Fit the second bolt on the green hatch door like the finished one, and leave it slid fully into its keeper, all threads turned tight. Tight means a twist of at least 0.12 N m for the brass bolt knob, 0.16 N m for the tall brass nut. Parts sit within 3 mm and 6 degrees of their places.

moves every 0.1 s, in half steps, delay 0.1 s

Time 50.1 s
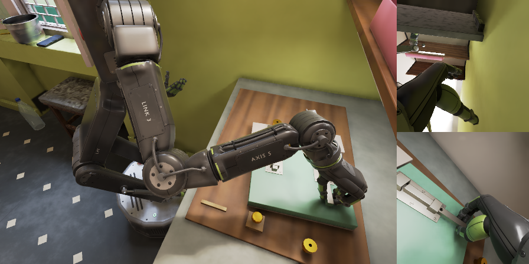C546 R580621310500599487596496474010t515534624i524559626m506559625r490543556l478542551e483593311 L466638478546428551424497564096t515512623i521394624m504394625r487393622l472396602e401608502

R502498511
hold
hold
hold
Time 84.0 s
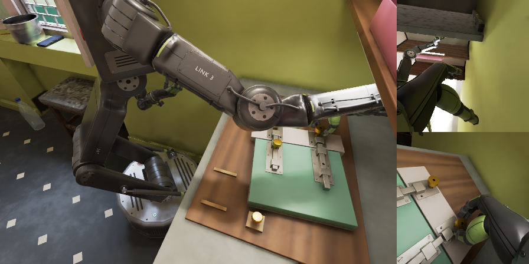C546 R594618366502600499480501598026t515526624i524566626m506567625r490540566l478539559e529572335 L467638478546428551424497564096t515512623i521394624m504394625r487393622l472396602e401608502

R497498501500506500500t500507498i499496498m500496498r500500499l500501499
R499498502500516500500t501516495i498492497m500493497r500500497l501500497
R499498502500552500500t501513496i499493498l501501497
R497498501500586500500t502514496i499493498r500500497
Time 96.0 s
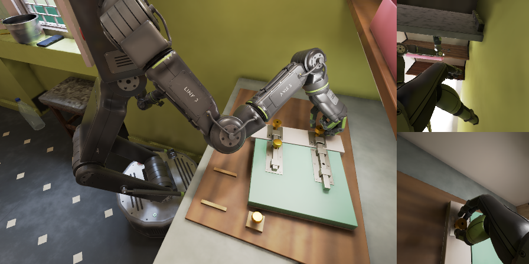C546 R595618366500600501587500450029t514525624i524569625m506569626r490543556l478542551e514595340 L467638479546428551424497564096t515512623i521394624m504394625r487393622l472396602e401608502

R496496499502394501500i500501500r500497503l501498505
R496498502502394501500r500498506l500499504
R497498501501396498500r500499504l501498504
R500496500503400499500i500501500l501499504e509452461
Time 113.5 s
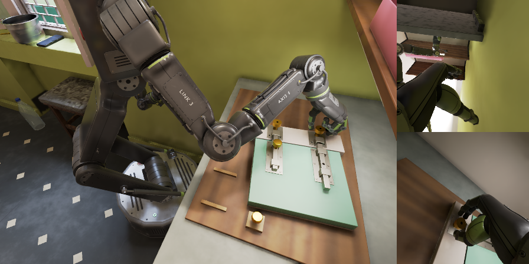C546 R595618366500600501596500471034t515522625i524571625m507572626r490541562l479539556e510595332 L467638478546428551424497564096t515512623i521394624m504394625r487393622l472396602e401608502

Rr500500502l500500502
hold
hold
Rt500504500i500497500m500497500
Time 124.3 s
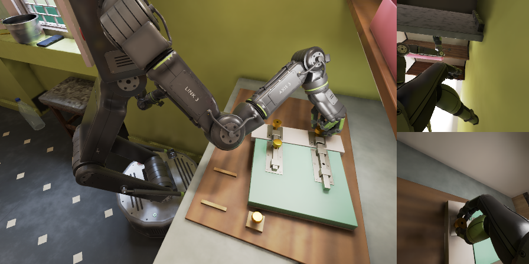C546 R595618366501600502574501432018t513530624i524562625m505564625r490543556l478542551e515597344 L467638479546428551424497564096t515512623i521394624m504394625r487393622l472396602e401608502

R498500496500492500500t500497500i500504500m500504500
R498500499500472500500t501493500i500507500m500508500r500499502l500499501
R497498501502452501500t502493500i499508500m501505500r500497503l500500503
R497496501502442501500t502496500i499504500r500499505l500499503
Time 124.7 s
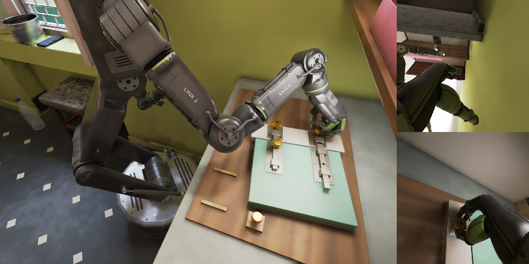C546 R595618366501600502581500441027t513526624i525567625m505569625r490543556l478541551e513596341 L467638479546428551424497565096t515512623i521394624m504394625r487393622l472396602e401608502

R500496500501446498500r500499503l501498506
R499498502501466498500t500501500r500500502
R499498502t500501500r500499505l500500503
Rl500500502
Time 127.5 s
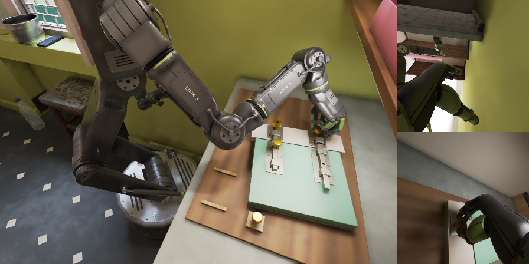C546 R595618366501600502573501431017t510531624i525562625m505564625r490543556l478542551e515596344 L467638479546428551424497564096t515512623i521394624m504394625r487393622l472396602e401608502

R498498496500510500500t511526490
R498498496500512500500t511527489i497488496m500486494
R498498496500512500500t512528489
R497498498500508500500t512529488i497487495
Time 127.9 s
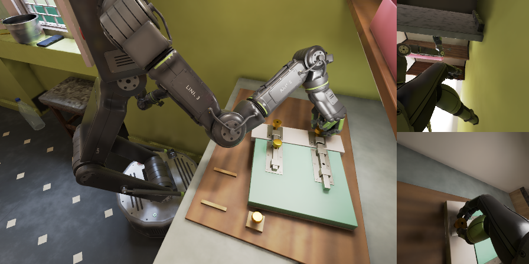C546 R595618366501600502568501426018t510531624i524562625m506564625r490543556l478542551e515596346 L467638479546428551424497564096t515512623i521394624m504394625r487393622l472396602e401608502

Rt512529488
R500498500500502500500m500488495
hold
hold
R500498500500504500500
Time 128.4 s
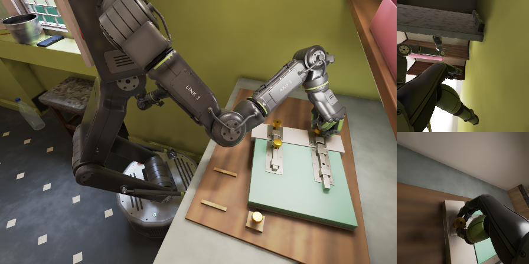C546 R594618366501600502566501425017t512531624i524564625m506562624r490543556l478542551e516596346 L466638478546428551424497565096t515512623i521394624m504394625r487393622l472396602e401608502

R500498500500506500500
R502498501500508500500t511529488i497485494
R502498501500508500500
R502498501500508500500
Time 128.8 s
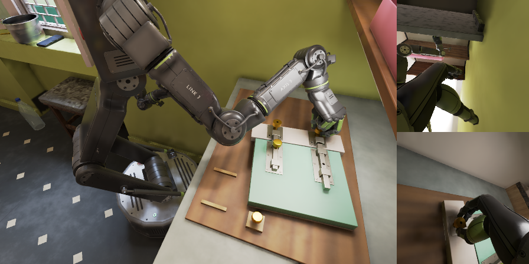C546 R594618366501600502562501422017t512531624i524563625m506562624r490543556l478542551e516596347 L466638478546428551424497564096t515512623i521394624m504394625r487393622l472396602e401608502

R502498501500508500500t513530488
R502498501500508500500
R502498501500506500500t513531487i497484495
R502498501501504498500
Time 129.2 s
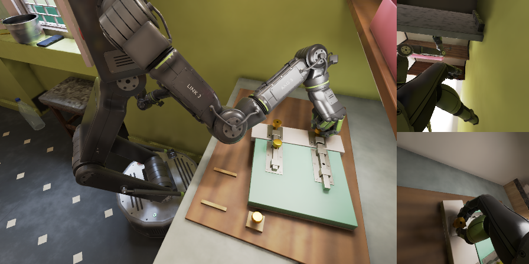C546 R594618365500600502558501419017t512531624i523563625m506562624r490543556l478542551e517596349 L466638478546428551424497564096t515512623i521394624m504394625r487393622l472396602e401608502

hold
R502498501500502500500
Rt514529488i498485494
Rt511522492i499488496m499491496
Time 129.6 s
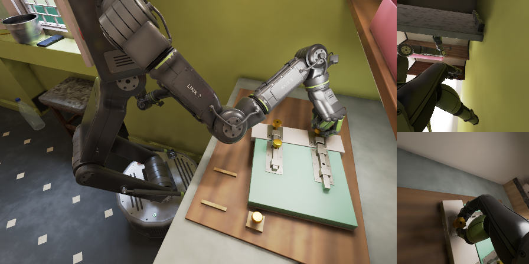C546 R594618365501600502558501418018t512531624i523564625m506562624r490543556l478542551e517596349 L466638478546428551424497564096t515512623i521394624m504394625r487393622l472396602e401608502

Rt504508498i500496499m500497499
R502496501t500499500i500501500m500501500
Rt500497500i499504500m500503500
Rt501496500i499505500m500505500
Rt503485500i500515500m500517500r500498504l500498504
Rt504484500i501512501m500514501r500499503l500499503
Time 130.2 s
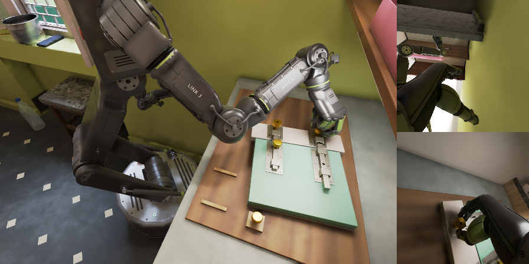C546 R595618366501600502557501418025t511526624i523567625m506566625r490543556l478542551e517596349 L467638479546428551424497564096t515512623i521394624m504394625r487393622l472396602e401608502

Rt502490500i501508500m500509500r500498507l501498506
Rt501498500r500499504l501500503
Rt500502500r500500504l500500503
Rr500500502l500500502
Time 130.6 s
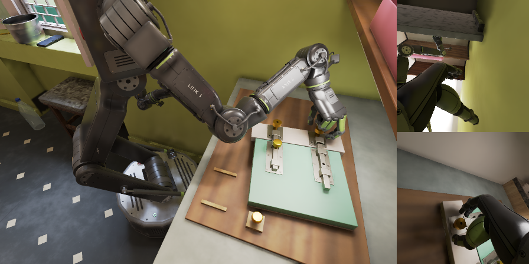C546 R595618366501600502557501418051t515513624i523579625m506579625r490541562l479540556e517596349 L467638479546428551424497564096t515512623i521394624m504394625r487393622l472396602e401608502

Rr500500502l500499503
Rl500500501
Rr500500502l501500501
R497496501501500498500r500499501
R496484499499500490500
R490470493499500480500
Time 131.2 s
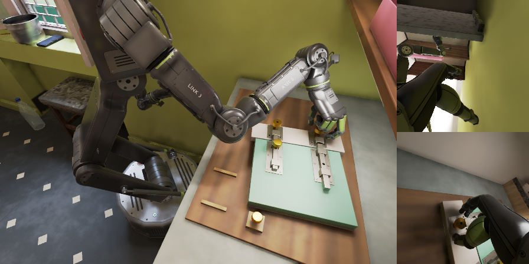C546 R594618366501600502557501418049t515515624i524579625m506579625r490541566l479539559e517596349 L467638479546428551424497564096t515512623i521394624m504394625r487393622l472396602e401608502

R467470471499504476500
R441478444498508474500
R426488424496512481500e426520420
R416496413496514485500
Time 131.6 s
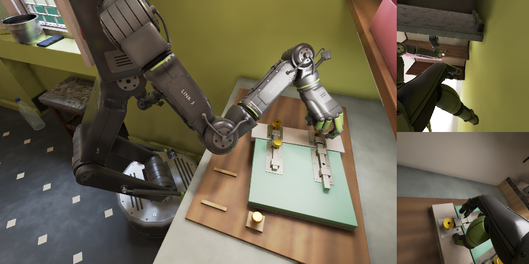C546 R588612359518598500554490416049t515515624i524579625m506579625r490540566l479539559e508600341 L467638479546428551424497564096t515512623i521394624m504394625r487393622l472396602e401608502

R416500410497514491500
R416500410496514495500
R416500410496514499500
R417498411495514504500e413488447
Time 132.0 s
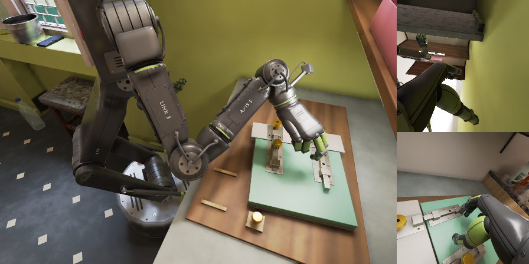C546 R570612339527596495544484412049t515515624i524579625m506579625r490540566l479539559e489602324 L466638478546428551424497564096t515512623i521394624m504394625r487393622l472396602e401608502

R417500411497514508500e413484454
R420500411499514509500e414484467
R420500411501514513500e416486478
R422500412504514515500e421486486
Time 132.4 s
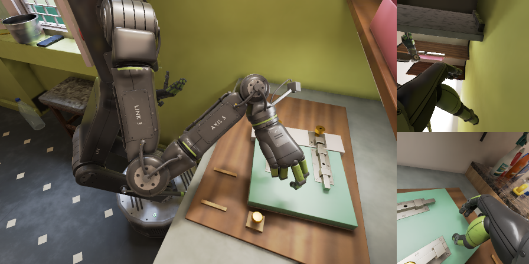C546 R552612319523597491535483408049t515515624i524579625m506579625r490540566l479539559e469599314 L466638478546428551424497564096t515512623i521394624m504394625r487393622l472396602e401608502

R427502418506512516500e433488492
R438504430507510519500e451488494
R464512457511506519500e482492495
R491520484513502516500e509496494
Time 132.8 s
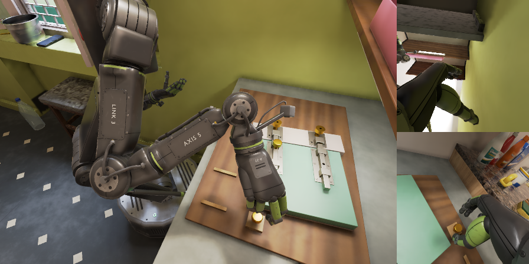C546 R535612300510599494529492405049t515515624i524579625m506579625r490540566l479539559e454596312 L466638478546428551424497564096t515512623i521394624m504394625r487393622l472396602e401608502

R503514499509502511500e514500497
Re508500498
hold
hold
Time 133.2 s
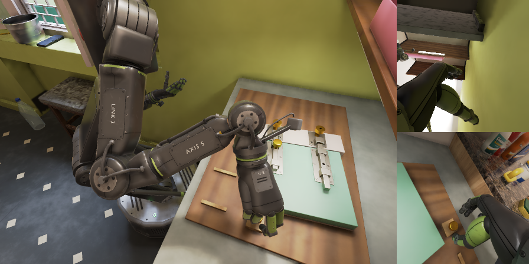C546 R533615298502600502528501404049t515515624i524579625m506579625r490540566l479539559e456596311 L466638478546428551424497564096t515512623i521394624m504394625r487393622l472396602e401608502

hold
hold
R503500502
hold
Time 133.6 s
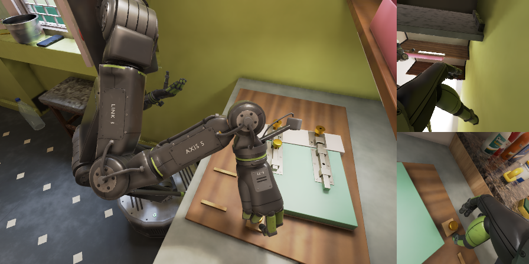C546 R533615298502600501527501404049t515515624i524579625m506579625r490540566l479539559e456596311 L466638478546428551424497564096t515512623i521394624m504394625r487393622l472396602e401608502

R503498502
hold
hold
R501498503
R501504503t500512500i500488500m500489500
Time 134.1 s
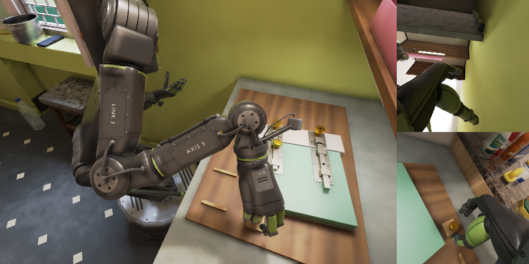C546 R534615298502600501527501404049t515515624i524579625m506579625r490540566l479539559e456596311 L466638478546428551424497564096t515512623i521394624m504394625r487393622l472396602e401608502

R499514504497498501500
R499522504t500511500i500488500m500489500
R501528503t500503500m500496500
R502528501t500503500i500496500m500496500
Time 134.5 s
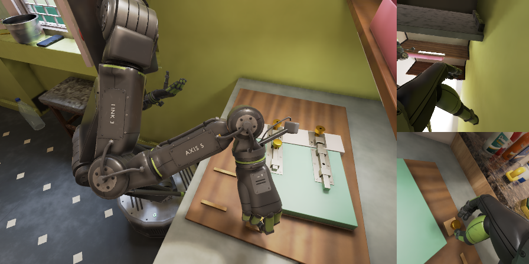C546 R533619298502600500528500404025t515527624i524566625m506567625r490540566l479539559e454596312 L466638478546428551424497564096t515512623i521394624m504394625r487393622l472396602e401608502

R501524503t500503500m500497500
R501516503t501503499i500498499m500499499
Rt501512497i499493498m500495498r500500498l500500498
Rt502518494i499490497m500493497r500500497
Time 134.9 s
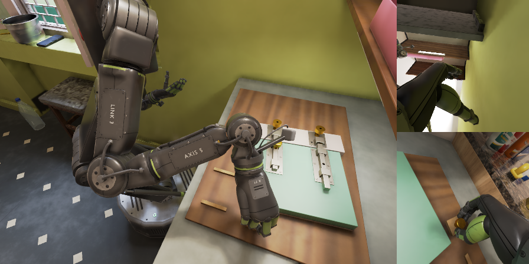C546 R533624298502600500528500404021t515528624i524564625m506565624r490540566l479539559e453598313 L466638478546428551424497564096t515512623i521394624m504394625r487393622l472396602e401608502

Rt502518494i499490497m500492497r500500497l501500497
Rr500500497
Ri498489497r500500497l501500498
Rt502516495m499493498r500500497l500500498
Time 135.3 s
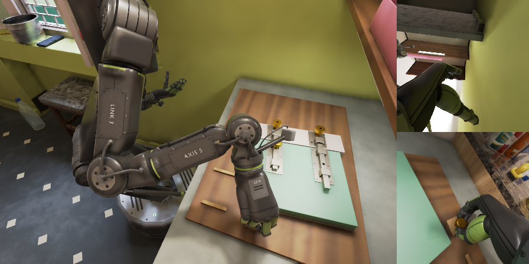C546 R533624298502600500528500404018t515531623i524563625m507563624r490540562l479539556e453598313 L466638478546428551424497564096t515512623i521394624m504394625r487393622l472396602e401608502

Ri498490497r500500497l500500498
Rt502515496l500500498
Rt502513496i498491497m500495498r500501497l500501498
Rt502512497i498492498l500501498
